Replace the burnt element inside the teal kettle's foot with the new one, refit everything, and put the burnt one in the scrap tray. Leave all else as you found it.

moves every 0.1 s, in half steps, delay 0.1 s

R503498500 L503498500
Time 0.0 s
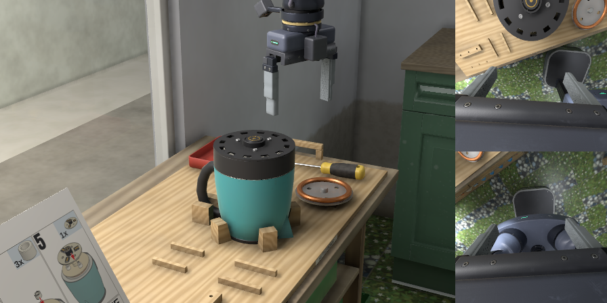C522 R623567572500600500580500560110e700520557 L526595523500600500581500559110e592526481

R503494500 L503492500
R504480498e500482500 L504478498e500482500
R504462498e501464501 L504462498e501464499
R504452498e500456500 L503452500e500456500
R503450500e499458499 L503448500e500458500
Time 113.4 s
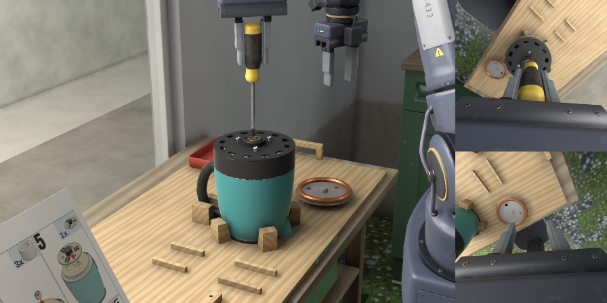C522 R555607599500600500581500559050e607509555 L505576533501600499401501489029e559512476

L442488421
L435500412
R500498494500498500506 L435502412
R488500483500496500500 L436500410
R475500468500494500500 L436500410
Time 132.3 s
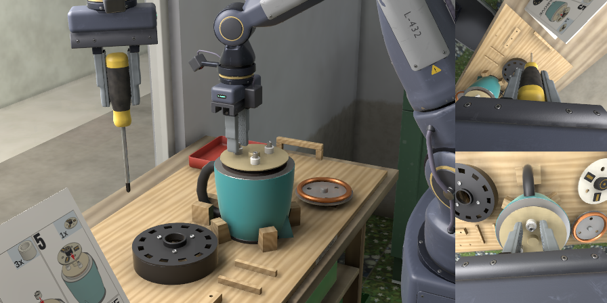C522 R500623548500600500548500588028e568527535 L460576472501600499401501489029e537516458

hold
R501500501
R501500501500500500482
hold
R503498500
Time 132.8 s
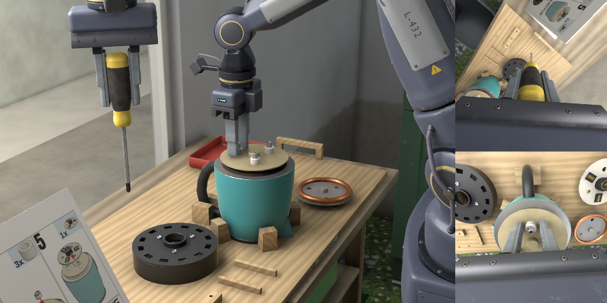C522 R500625548500600500548500588028e567527535 L460575472501600499401501489029e537516458

hold
hold
hold
hold
hold
R503478500
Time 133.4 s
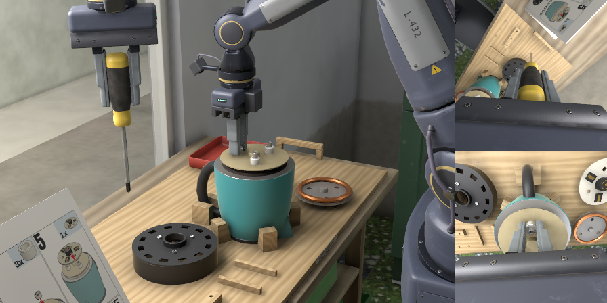C522 R500625548500600500548500588016e567527535 L460575472501600499401501489029e537516458

R504458501
R509448508
R516452521
R534468546
R553488569
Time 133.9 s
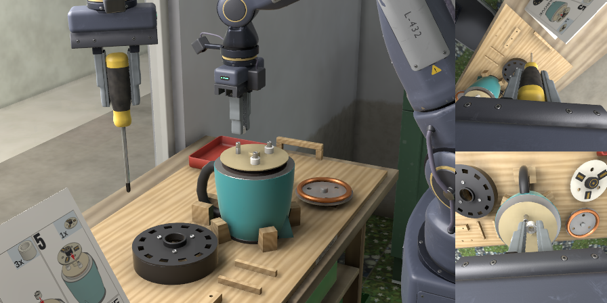C522 R504614553500600500548500588016e573522537 L460576472501600499401501489029e537516458

R562496586
R567498590e534480537
R568498591
R566498587
R568500591
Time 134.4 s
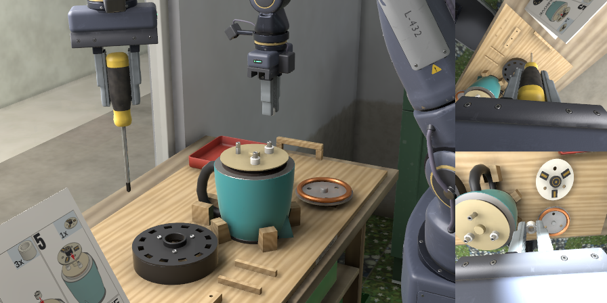C522 R520614577500600500548500588016e583517549 L460575472501600499401501489029e537516458

R568500591
R567504590
R564514584
R561534579
R553554572
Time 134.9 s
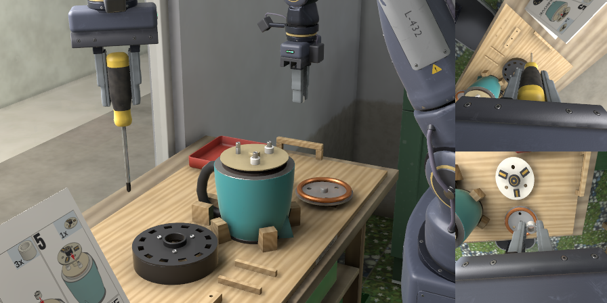C522 R536616598500600500548500588016e589516558 L460575472501600499401501489029e537516458

R540578554
R527594533
R515604517e450546530
R507606504
R503602500
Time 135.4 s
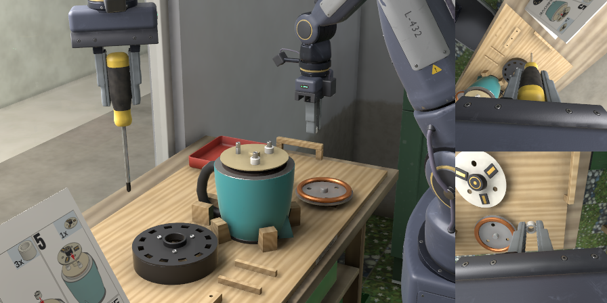C522 R543643609501600500548500588016e579527570 L460576472501600499401501489029e537516458

R501594499
R501576499
R501556499
R501532499
R501518499501500501514
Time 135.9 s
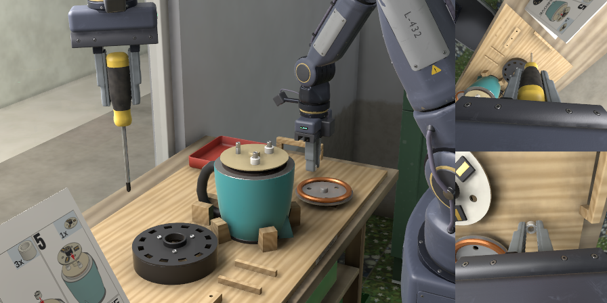C522 R543662609500600500548500588016e572537576 L460575472501600499401501489029e537516458

R501508499
hold
hold
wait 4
R499498499
hold
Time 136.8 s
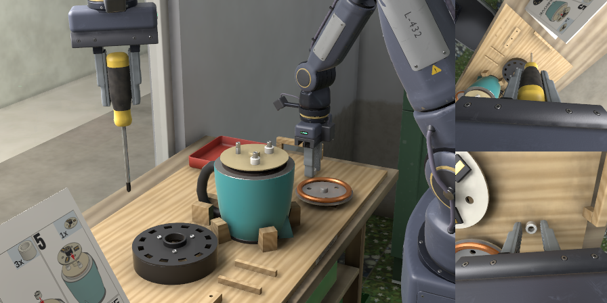C522 R543663609500600500548500588030e571539577 L460575472501600499401501489029e537516458

hold
hold
R503478500
R503456500
R501432499
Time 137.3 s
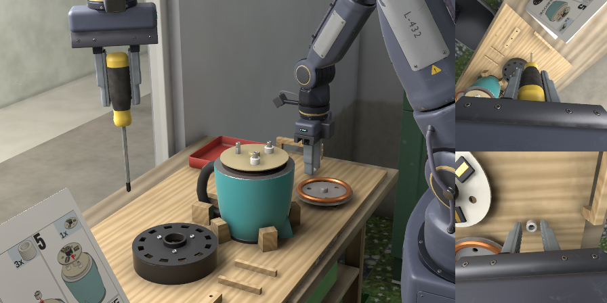C522 R543660609500600500548500588030e572538576 L460575472501600499401501489029e537516458

R501414499
R501400499
R501396496
R498396490
R492400482499502499497e534462461
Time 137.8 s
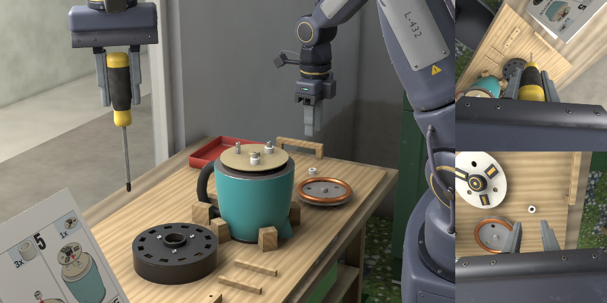C522 R543636608500600501548500588030e582524569 L460575472501600499401501489029e537516458

R483410462499506499497
R473424444500508500500
R465448426500510500500
R460468414500512500500
R456488407500512500500
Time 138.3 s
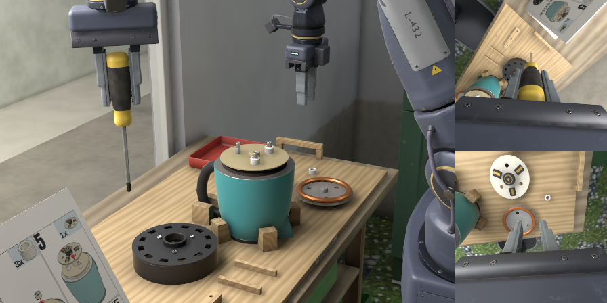C522 R536616594500600500554500584027e590516558 L460575472501600499401501489029e537516458

R456498407500512500500
R456504407500512500500
R457506408500512500500
R456506404499512501500
R457504405499512501500e470510447
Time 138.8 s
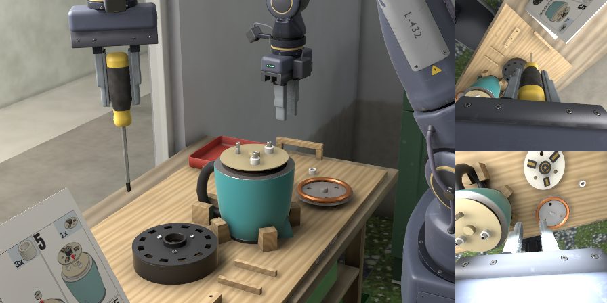C522 R524616569500600501563499577027e586515545 L460575472501600499401501489029e537516458

R456504407500514500500
R456504407500514500500
R458506411499512501500
R462504418499510501500
R471502434499508501500
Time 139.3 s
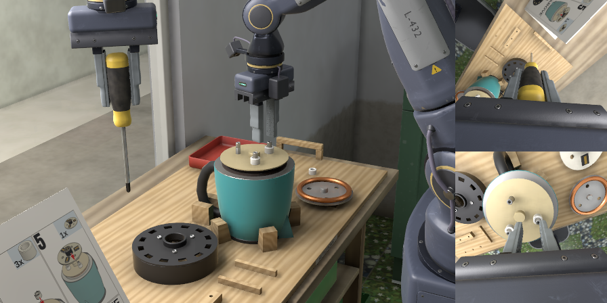C522 R512618544500600501572500569027e578519531 L460576472501600499401501489029e537516458

R479502453499506501500
R491500478
R500500494500502500500
hold
hold
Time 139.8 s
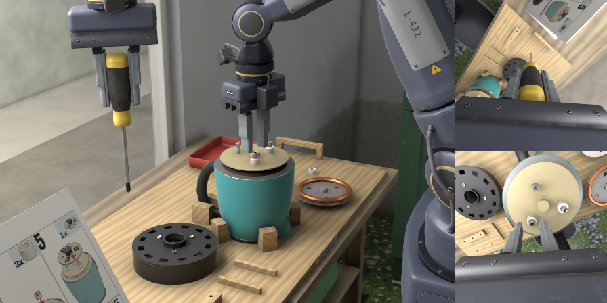C522 R508618535500600500575500566027e576521525 L460575472501600499401501489029e537516458

R503498500
hold
R504504501
R504518501
R504526501
R503522503
R503514503
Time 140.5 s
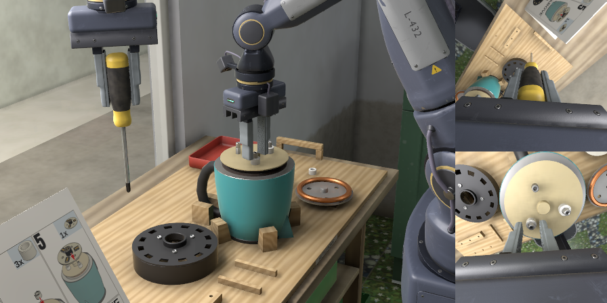C522 R508622535500600500575500566027e574522525 L460576472501600499401501489029e537516458

R503510500
R503508500
hold
hold
R503498500499500501483
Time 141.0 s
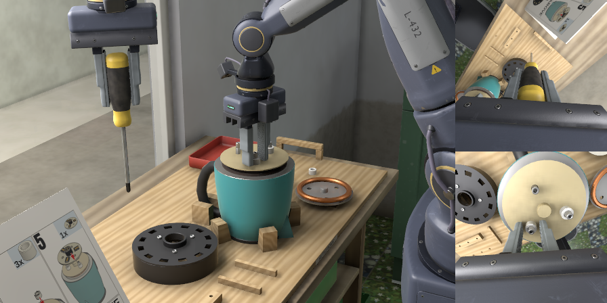C522 R508625536500600500575500566027e573523525 L460576472501600499401501489029e537516458

hold
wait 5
R503498500500500500504
hold
hold
hold
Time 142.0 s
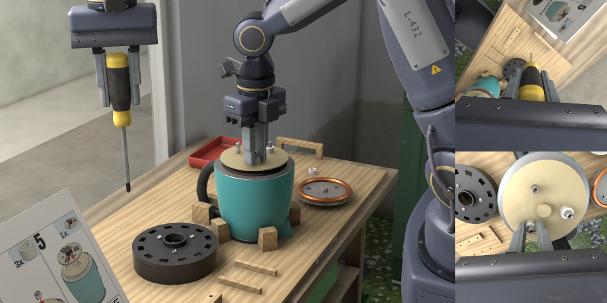C522 R508625535500600500575500566017e573523525 L460575472501600499401501489029e537516458

hold
R503480500
R503460503
R507448507
R515450517e524484503
R531466543
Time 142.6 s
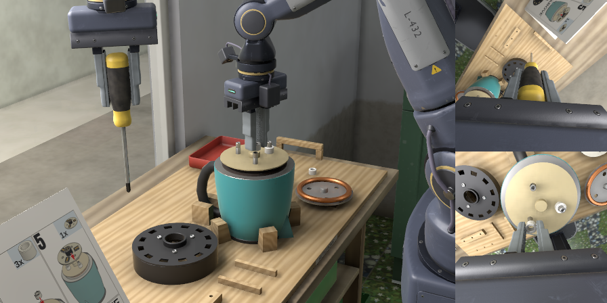C522 R509615537500600500575501566017e578520526 L460576472501600499401501489029e537516458

R547486566
R556496583
R561498587
R561500587
R562500589
